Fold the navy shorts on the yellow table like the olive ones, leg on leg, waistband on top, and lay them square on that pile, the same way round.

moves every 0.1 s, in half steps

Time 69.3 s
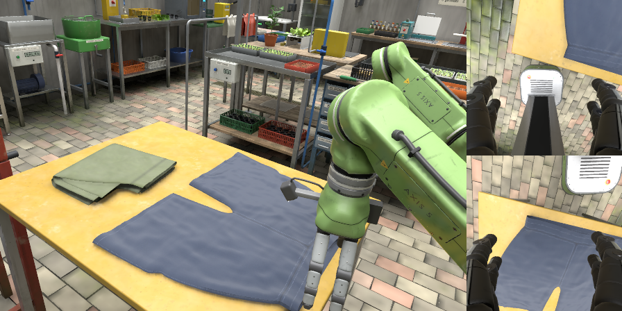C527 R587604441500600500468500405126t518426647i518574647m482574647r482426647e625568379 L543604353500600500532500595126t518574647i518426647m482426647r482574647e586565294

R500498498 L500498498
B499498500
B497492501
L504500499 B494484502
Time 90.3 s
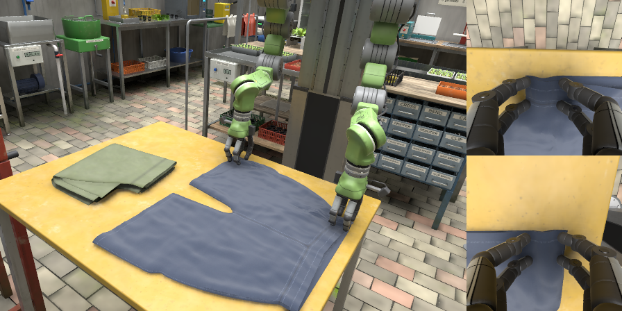C527 R513650531499600499555501583035t518475646i518526646m482525647r482475646e540584603 L585650448499600500444499417036t518526646i518474646m482473646r482526646e612588521

R498504498t500504500i500495500m500495500r500505500 L498506498t500496500i500505500m500504500r500496500
R498504498t500504500i500496500m500495500r500505500 L498506498t500496500i500505500m500504500r500496500
R496506497t500504500i500496500m500495500r500505500 L499506496t500496500i500505500
R496506497t500504500i500496500m500495500r500505500 L499506496t500496500i500505500m500504500r500496500
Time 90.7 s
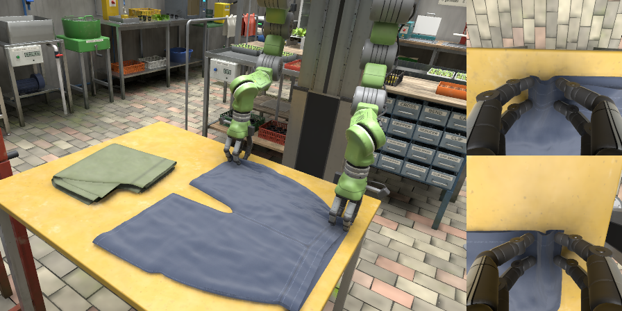C527 R512650530499600499555501583026t518479646i518521646m482521647r482479646e540584602 L585650447499600500444499417028t518523646i518478646m482475646r482522646e612588520

R498506498t500504500i500496500m500495500r500504500 L498506498t500496501m500504501r500497501
R498506500t500504500i500496500m500495500r500504500 L498506498i500504500m500504500r500497501
R496504499i500496500m500495500r500504500 L497506495t500496500i500505500m500505500r500497500
R496506497t500504500i500496500m500495500r500504500 L497508495t500495500m500505500r500496500
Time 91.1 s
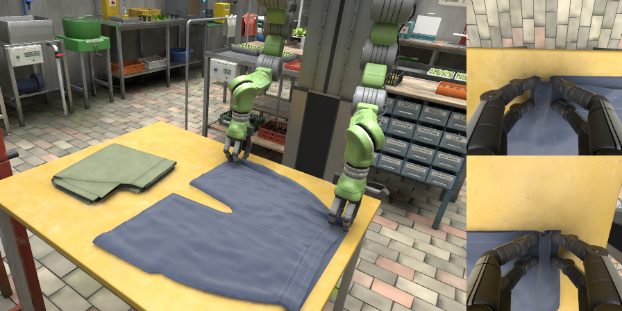C527 R512650529500600499555501583016t518484646i518516646m482516647r482484646e539584601 L584650446499600500444499417018t518517646i518483646m482479647r482517646e611588518

R496506497i500496501m500495500r500504501 Lt500496500i500505500m500505500r500496500
R496506497t500503501i500496501m500495500r500504501 L498506498t500496500i500505500m500505500r500497501
Rt500503501i500496500m500494500r500505500 L498508498t500496500i500505500m500505500r500497501
Rt500504501i500494500r500506500 Lt500496500i500505500m500506500r500496501
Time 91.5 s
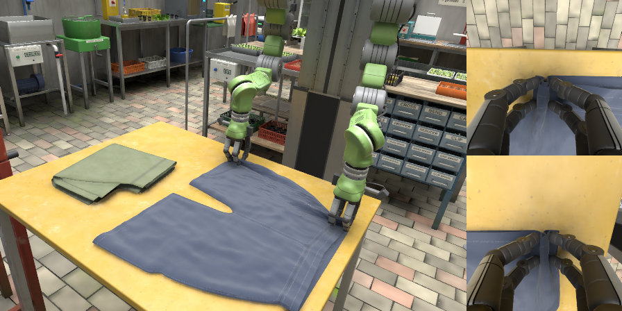C527 R511650528500600499555501583011t518487647i518514647m482514648r482487647e539584600 L583650445499600500444499417011t518513646i518486647m482482647r482513646e611587517

R500506502t500505500i500494500m500497499r500507500 Lt500496501i500505500m500506500r500496501
Rt500507499i500494499r500507499 Lt500495500i500506500m500506500r500495500
Rt500507499i500492499r500503499 Lt500494500i500506500m500506500r500494500
Rt500503499i500496498m500496499r500505498 Lt500499499i500507499m500507499r500494499
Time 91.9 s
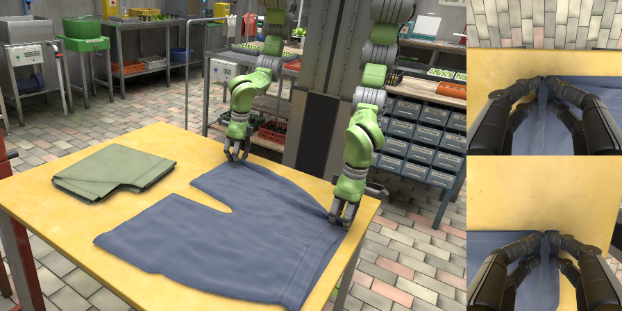C527 R511650528499600499555501583007t518490648i518513648m482514648r482488648e539584600 L583650445499600499444499417005t518511648i518489648m482486648r482510647e611587517

Rt500513493i500479490m500479491r500521490 L503508505i500503499m500507499r500494500
Rt500524486i500464479m500464480r500536479 Lm500508499r500496499
Rt500532479i500455467m500456468r500545467 Lt500492497i500511495m500511495r500490495
Rt500529481i500458469m500460471r500543468 Lt500480491i500528485m500527485r500474485
Rm500461472r500541469 Lt500470483i500540472m500539472r500461472
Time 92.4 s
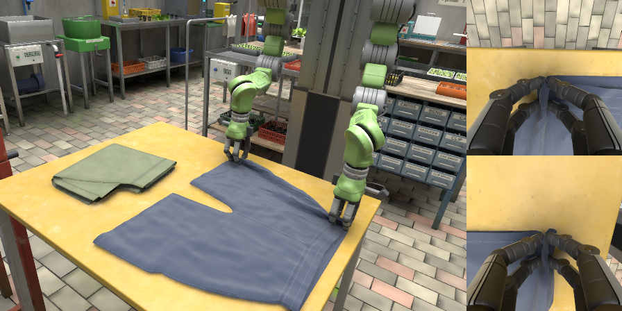C527 R511650528499600499555501583000t518493646i518509646m482508645r482492646e539585600 L583650445499600500444499417004t518511647i518491647m482489647r482509647e611587517

Lt500468480i500542468m500541469r500458468
Li500542469m500541471r500458469
R499504504 Lt500470481m500540471
R500496502i500459470 L504504503
R498484502 L502500500
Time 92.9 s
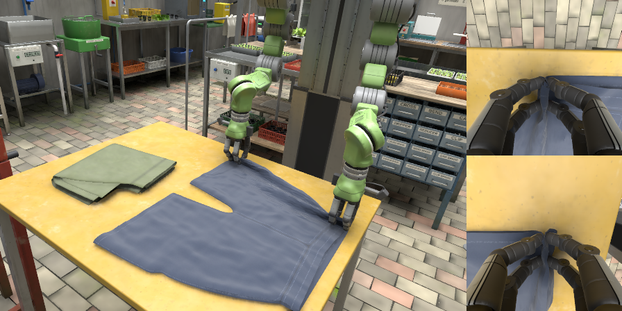C527 R511650528500600499555501583000t518493646i518509646m482508645r482492646e539584600 L583650445499600500444499417001t518509646i518492646m482491646r482508646e611587517

R496474499 L502496500500498498500
R497468495502500498500m500462473 L500492500
R497464495 L500488500
R497462495 L500486498
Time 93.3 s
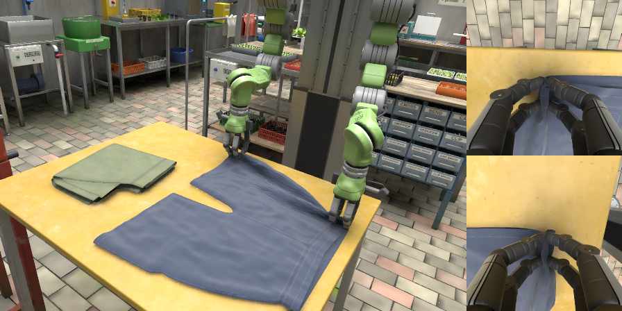C527 R510644527500600500556500583000t518493646i518509646m482508645r482492646e538583598 L583649445500600500445500417001t518509646i518492646m482491646r482508646e610587517

R495462493 L498486498
R494460491 L498486498
R492458488500500500500 L498486498
R490458486 L496486497
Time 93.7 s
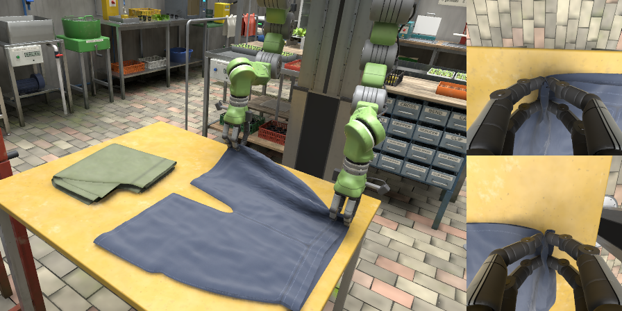C527 R509634524500600500556500583000t518493646i518509646m482508645r482492646e537580595 L583646444500600500445500417001t518509646i518492646m482491646r482508646e610586516

R489456484498500502500 L497484495500500498500
R487456481 L497484495
R487456481 L496484497
R486456479498500500500 L496484497
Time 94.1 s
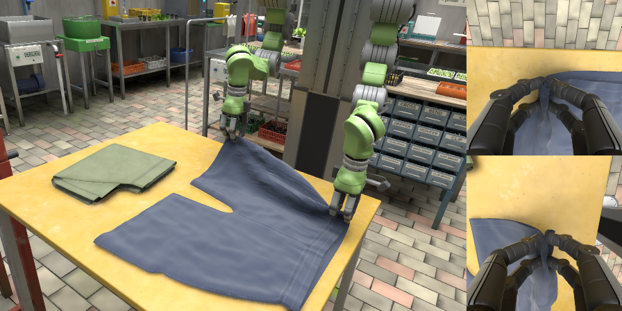C527 R507626520499600499556501583000t518493646i518509646m482508645r482492646e535577590 L582643443501600500445501417001t518509646i518492646m482491646r482508646e609585515

R484458477498500502500 L497484495
R484460477 L497484495
R485460475498500502500 L497486495
R484462477 L497486495
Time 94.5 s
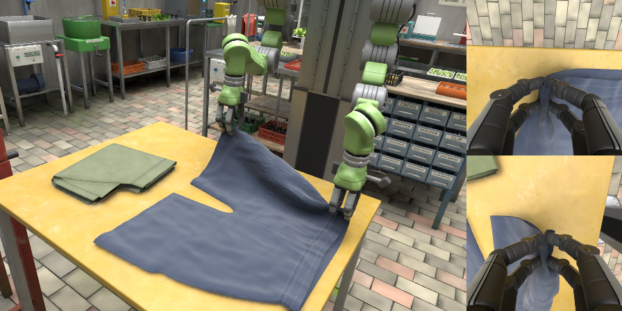C527 R503616514499600498556502583000t518493646i518509646m482508645r482492646e532573584 L581639442501600500445501417001t518509646i518492646m482491646r482508646e608584513

R484462477498500502500 L497486495
R485466475498500502500 L495486495
R483468474498500502500 L495486495
R481468474498498502500 L497486495
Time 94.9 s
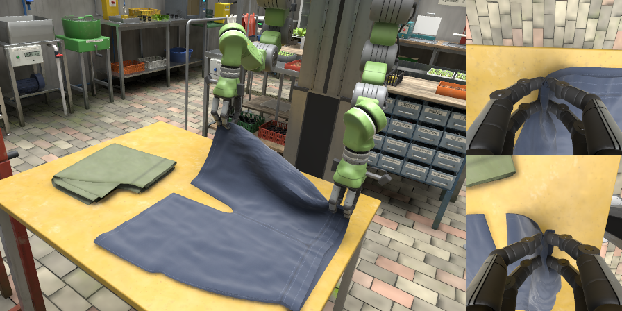C527 R499609508498600497556504583000t518493646i518509646m482508645r482492646e530569578 L579636440501600500445501416001t518509646i518492646m482491646r482508646e608583511

R482472476498500502500 L497488495
R484474477498500502500 L495488495
R484474479498500502500 L497488495
R484476479498500502500 L497490495
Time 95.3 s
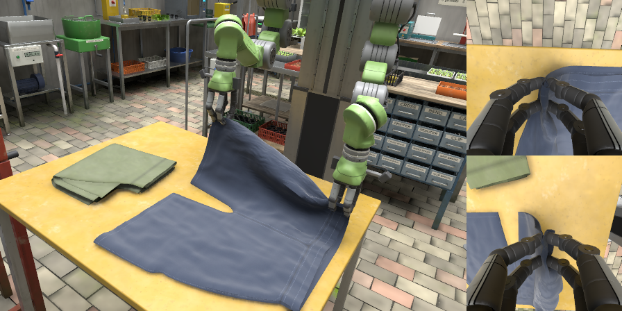C527 R495603502497600495555506583000t518493646i518509646m482508645r482492646e527566572 L578634439501600500445501417001t518509646i518492646m482491646r482508646e607581510

R485480481 L496492497
R487484483498500502500 L496492497
R492488490 L498494498
hold
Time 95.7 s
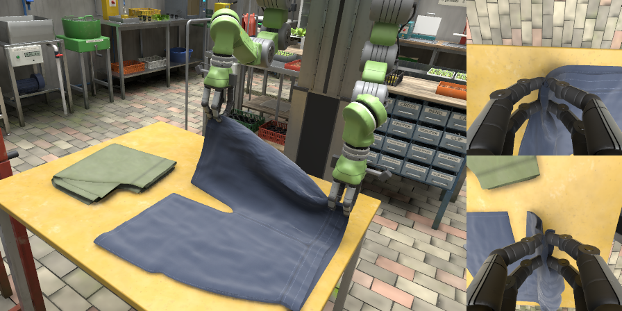C527 R492600498496600494555507583000t518493646i518509646m482508645r482492646e525564568 L578633438501600500445501416001t518509646i518492646m482491646r482508646e606581508

L502498502
hold
R500498502
hold
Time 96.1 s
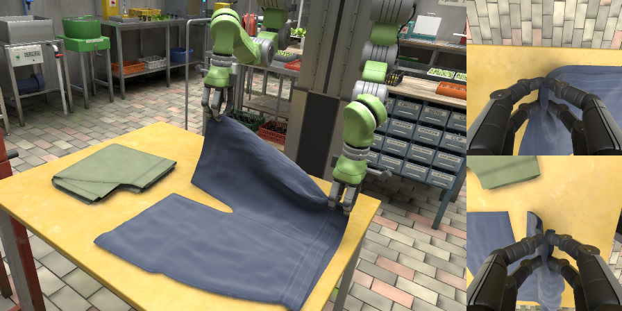C527 R492599498496600494555507583000t518493646i518509646m482508645r482492646e525564567 L578633438501600500445501416001t518509646i518492646m482491646r482508646e606581508

B504500500
B513500500
B524500500
B534500500
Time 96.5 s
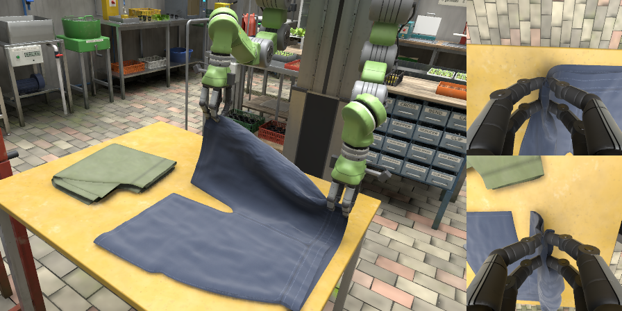C527 R491599496495600494555508583000t518493646i518509646m482508645r482492646e522564563 L576632435500600500445500416001t518509646i518492646m482491646r482508646e603581504

B541500500
B547500500
B550500500
B550500501
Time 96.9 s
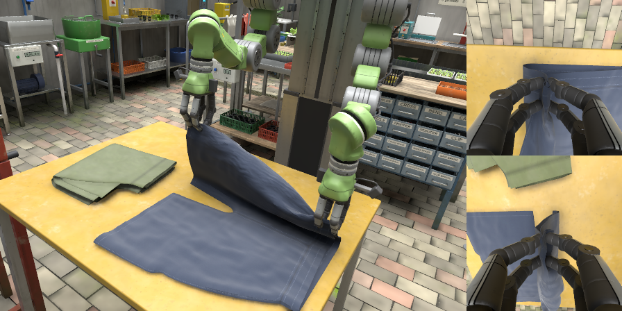C527 R480600479496600494555507583000t518493646i518509646m482508645r482492646e511564546 L565633419501600500445501416001t518509646i518492646m482491646r482508646e592581487

B547500501
B543500500
B536500500
B528500500
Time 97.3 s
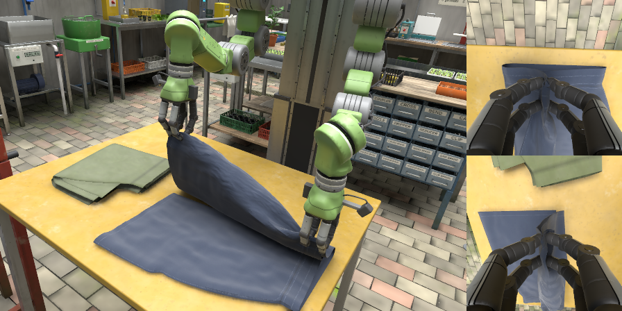C527 R468600460496600494555507583000t518493646i518509646m482508645r482492646e500563531 L553633400501600501445501416001t518509646i518492646m482491646r482508646e582581472

B518500500
B508500500
hold
hold
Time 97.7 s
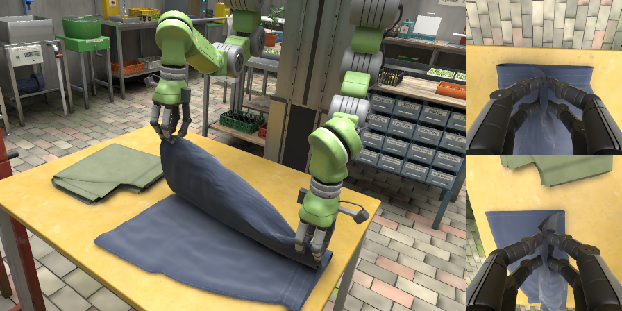C527 R465600456496600494555507583000t518493646i518509646m482508645r482492646e498564527 L550633396501600501445501416001t518509646i518492646m482491646r482508646e579581468

hold
hold
hold
hold
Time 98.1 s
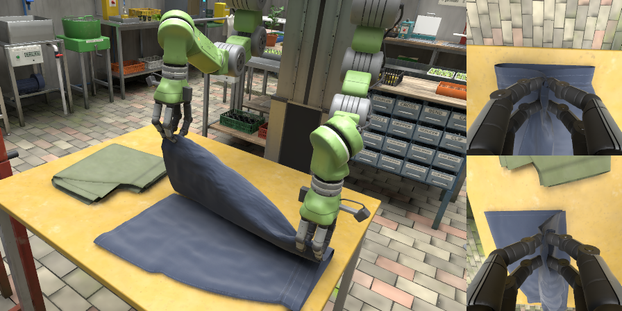C527 R465599457496600494555507583000t518493646i518509646m482508645r482492646e497564526 L551633397501600500445501416001t518509646i518492646m482491646r482508646e579581467

hold
hold
hold
hold
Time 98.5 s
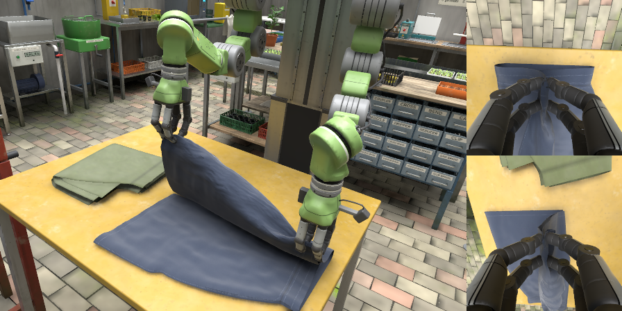C527 R465599457496600494555507583000t518493646i518509646m482508645r482492646e498564526 L551633397501600500445501416001t518509646i518492646m482491646r482508646e579581468

hold
hold
hold
hold
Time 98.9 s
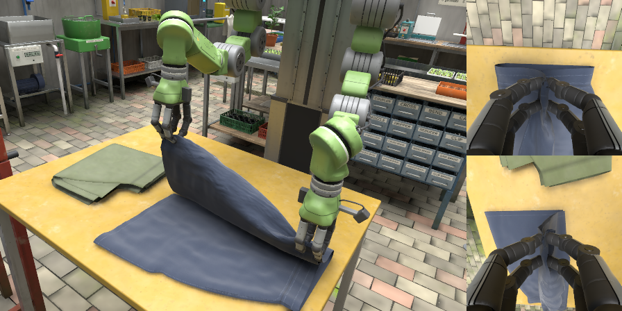C527 R465600456496600494555507583000t518493646i518509646m482508645r482492646e497564526 L550633397501600500445501416001t518509646i518492646m482491646r482508646e579581467

hold
hold
hold
hold
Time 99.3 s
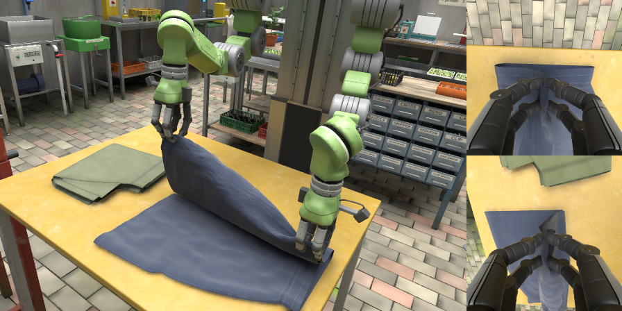C527 R465599457496600494555507583000t518493646i518509646m482508645r482492646e498564526 L551633397501600500445501416001t518509646i518492646m482491646r482508646e579581467

R493506493 L498500500
R487512483 L497502495
R484514479500500498500 L495504493
R482516476 L495506495
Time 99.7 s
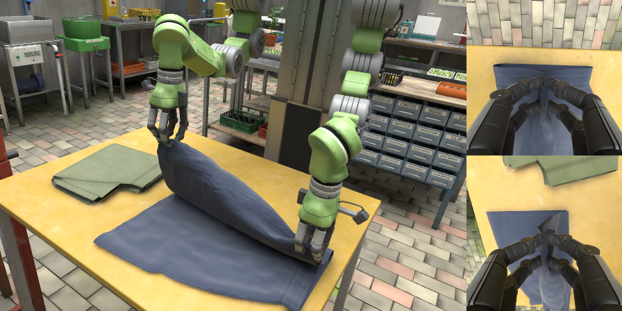C527 R463602453496600495555506583000t518493646i518509646m482508645r482492646e496564523 L550633396501600500445501416001t518509646i518492646m482491646r482508646e578580466

R481518474500500500500 L495506495
R481522474500500500500 L495504495
R481524474500500498500 L497506495
R481526474 L497508493500500502500
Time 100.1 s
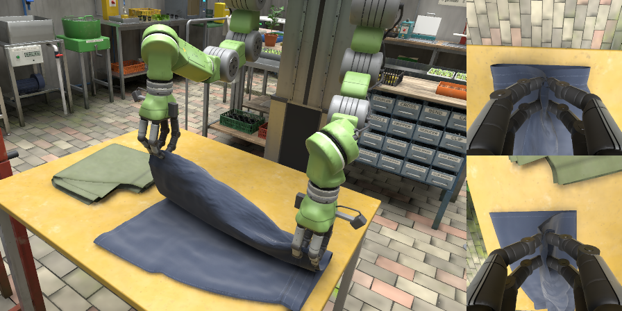C527 R459607447498600496555505583000t518493646i518509646m482508645r482492646e492565516 L549635394501600500445501416001t518509646i518492646m482491646r482508646e578581465

R479526473500500500500 L495508493
R477530473502500500500 L495506493
R477532471 L495508493498502500500
R479534472500500500500 L495508493
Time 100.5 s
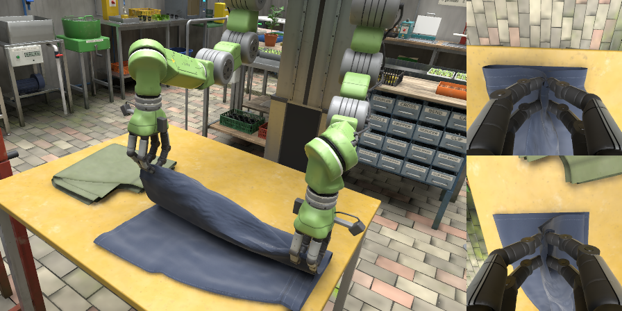C527 R454613441498600498555503583000t518493646i518509646m482508645r482492646e488566510 L548637392500600500445500416001t518509646i518492646m482491646r482508646e577581463

R479534473 L495508495
R479536473500500498500 L495508495
R481538474 L497510495
R480540476500500500500 L497512495
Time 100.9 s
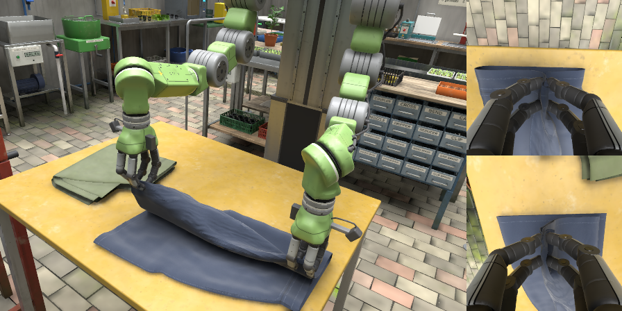C527 R449621434499600499555501583000t518493645i518509646m482508645r482492646e484566503 L546639390500600500445500417001t518509646i518492646m482491646r482508646e576581462

R482540478 L497510495
R484540479500500500500 L497508495
R487540483 L499510496
R487538485 L499510496
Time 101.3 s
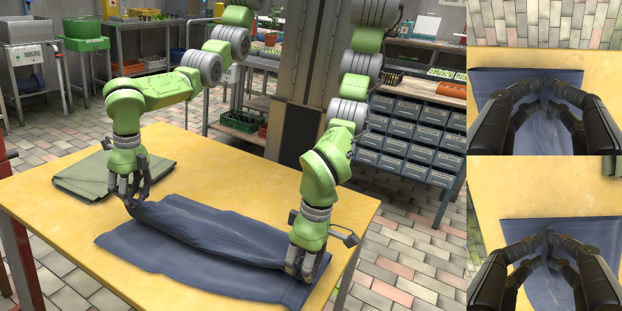C527 R445632428500600500556500583000t518493645i518509646m482508645r482492646e481565497 L545642389500600500445500417001t518509646i518492646m482491646r482508646e576581460

R488538488 L499508496
R490536490t501528482 L498508498
R491534492 L498508498
R493530493 L498508498
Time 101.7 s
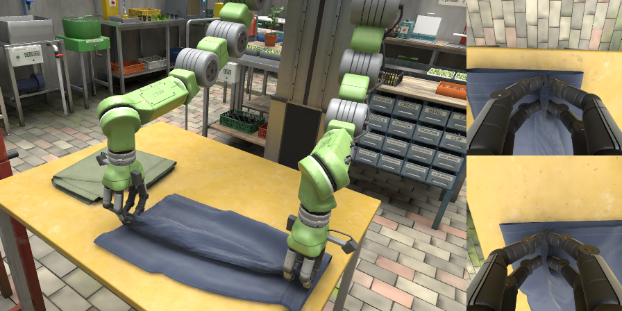C527 R443641425500600500556500583000t518493646i518509646m482508645r482492646e478563493 L545645388500600500445500417001t518509646i518492646m482491646r482508646e575581459

R495528493 L500508500
R495524495 L500506500
R498514500 L500502500
R499502504500500500500r500541469
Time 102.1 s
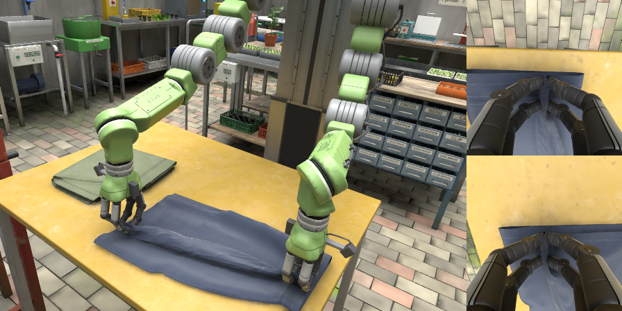C527 R442646423500600500556500583000t518493646i518509646m482508645r482492646e476560489 L544646387500600500445500417001t518509646i518492646m482491646r482508646e575581459

R501498504
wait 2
Ri500459471r500541470 Li500541470m500539472r500459470
Rt501516490i500472482m500475484r500527482 Lt500482489i500528482m500527483r500472482
Rt501491499i500501497m500503498r500498497 Lt500506498i500498497m500498497r500502497
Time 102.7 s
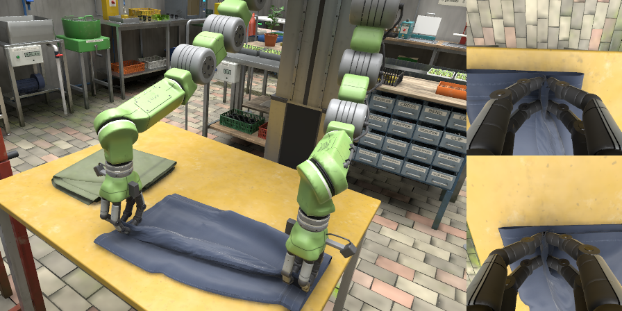C527 R442646423500600500556500583000t518493646i518509646m482508645r482492646e476560489 L544646387500600500445500417001t518509646i518492646m482491646r482508646e575581459

Rt500473501i500524500m500525502r500475500 Lt500524500i500475500m500476500r500524500
R501498504t500471501i500529500m500530502r500471500 Lt500527501i500470501m500472502r500529501
Rt500476501i500528502m500529502r500471501 Lt500524501i500468501m500471502r500530501
Rt500491500i500513500m500513500r500487500 Lt500509500i500486500m500487501r500513500
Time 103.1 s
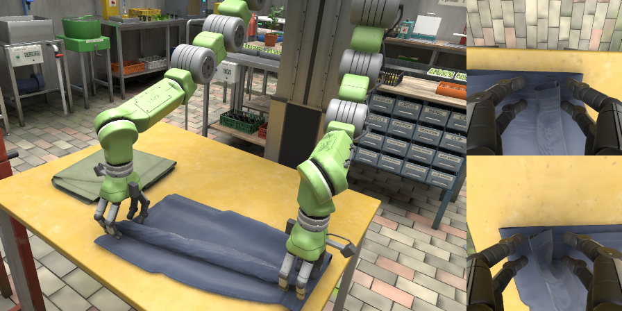C527 R442646423500600500556500583051t518465646i518533646m482533647r482467646e476560489 L545646387500600500445500417052t518535647i518467647m482467647r482533647e575581459

Rt500499500i500503500m500503500r500497500 Lt500501500i500497500m500497500r500503500
Rm500498500 Li500503500m500502500
Lt500498500r500498500
hold
Lr500499500
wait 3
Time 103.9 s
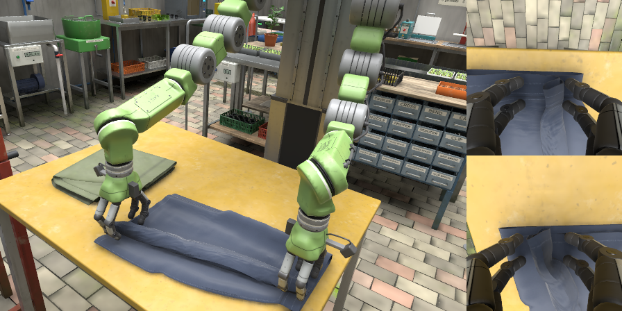C527 R442646423500600500556500583056t518464646i518536646m482536646r482464646e476560489 L544646387500600500445500417055t518536646i518464646m482464647r482536647e575581459

hold
hold
R500490502 L500490500
R498480500 L498482498
R496474497 L497476495
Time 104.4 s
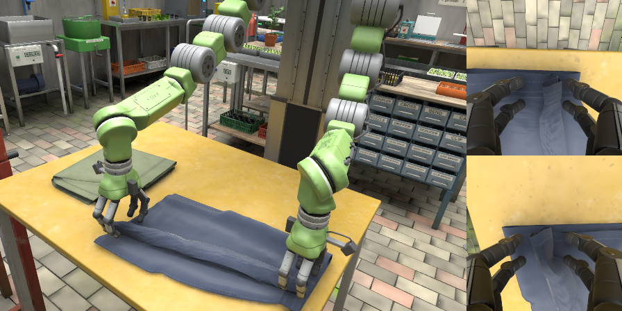C527 R441644423500600500556500583056t518464646i518536646m482536646r482464646e476560489 L544644386500600500445500417055t518536646i518464646m482464647r482536647e575581458

R496472497 L495472495
R498470500 L495470495
R498468500 L497468495
R498466498 L497466495
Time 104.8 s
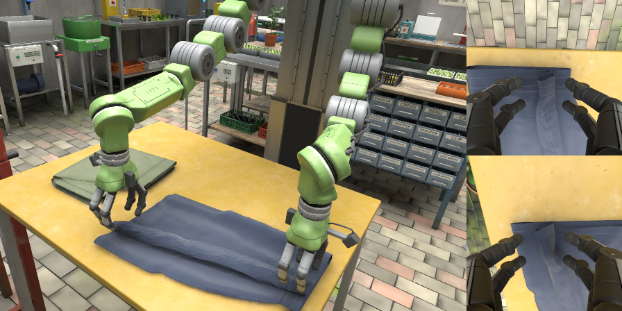C527 R440638422500600500556500583056t518464646i518536646m482536646r482464646e476558489 L543638385500600499445500417055t518536646i518464646m482464647r482536647e574578457

R498464498 L497466495
R498464500 L495464495
R498464500 L496464497
R498466500 L496466497
